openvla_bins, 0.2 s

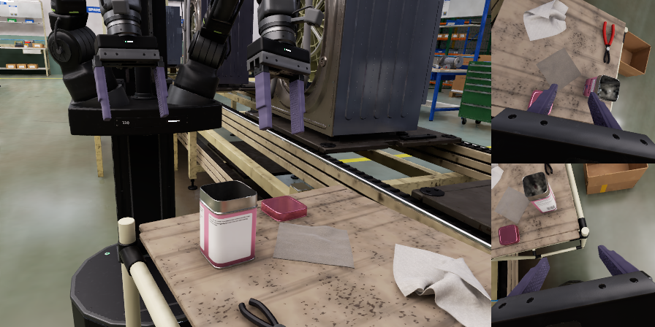R -211 -99 726, 16 99 -4, -87 12 -48, 97. L 64 -69 664, 3 99 -15, -83 -6 -56, 62. Camera 1094, 3 -95 -30

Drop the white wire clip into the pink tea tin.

128 128 128 128 128 128 226 132 126 130 128 128 128 184
